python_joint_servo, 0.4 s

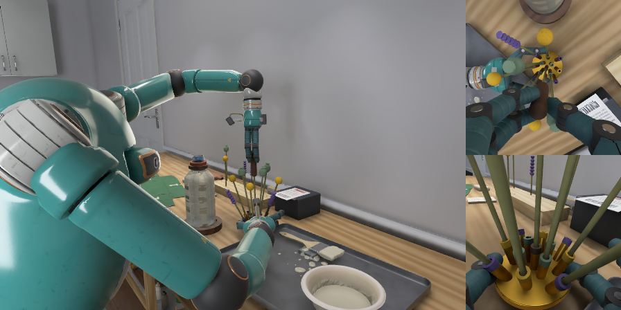R joints 58 17 -63 76 111 -10 14, 477 216 34, 26 94 -21, 96 -23 14, 87, tips 0 -53 149, 12 76 146, -12 27 147. L joints 104 78 -79 103 -71 83 114, 473 244 229, -2 -13 -99, 39 91 -12, 4, tips 0 10 144, 12 -12 145, -12 -11 146. Torso joints 455. Base. Camera 211 -711 447, 20 96 -21, 98 -21 -3
right.servo_j([1.014, 0.296, -1.106, 1.319, 1.944, -0.178, 0.247])
right.gripper.move(0.087)
right.move_thumb(0.000, -0.053, 0.149)
right.move_index(0.012, 0.076, 0.146)
right.move_middle(-0.012, 0.027, 0.147)
left.servo_j([1.820, 1.358, -1.383, 1.796, -1.233, 1.456, 1.994])
left.gripper.move(0.004)
left.move_thumb(0.000, 0.010, 0.144)
left.move_index(0.012, -0.012, 0.145)
left.move_middle(-0.012, -0.011, 0.146)
torso.move(0.455)
base.move(0.000, 0.000, 0.000)

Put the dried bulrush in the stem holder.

right.servo_j([1.028, 0.298, -1.117, 1.316, 1.943, -0.172, 0.261])
right.gripper.move(0.072)
right.move_thumb(0.000, -0.049, 0.149)
right.move_middle(-0.012, 0.016, 0.143)
left.servo_j([1.811, 1.356, -1.389, 1.803, -1.241, 1.446, 1.996])
left.gripper.move(0.000)
left.move_thumb(0.000, -0.014, 0.131)
left.move_index(0.012, 0.009, 0.135)
left.move_middle(-0.012, 0.009, 0.137)
